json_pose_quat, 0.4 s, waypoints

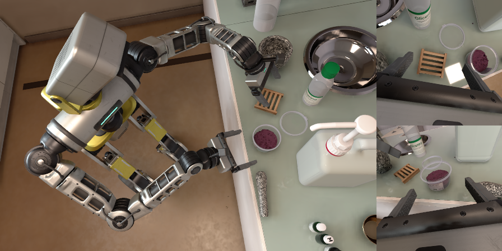R 487 215 71, 46 80 -39, 87 -50 0, 109. L 446 432 115, 54 13 -83, 23 -97 0, 110. Camera 586 -52 968, -32 22 -92, 77 62 -12
{"right": {"position": [0.487, 0.215, 0.071], "rotation": [0.278, -0.722, -0.415, -0.478], "gripper": 0.109}, "left": {"position": [0.446, 0.432, 0.115], "rotation": [0.033, -0.951, -0.111, -0.288], "gripper": 0.110}}

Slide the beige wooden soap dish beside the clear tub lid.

{"right": {"position": [0.488, 0.215, 0.071]}, "left": {"position": [0.444, 0.444, 0.017], "rotation": [0.036, -0.949, -0.118, -0.291]}}
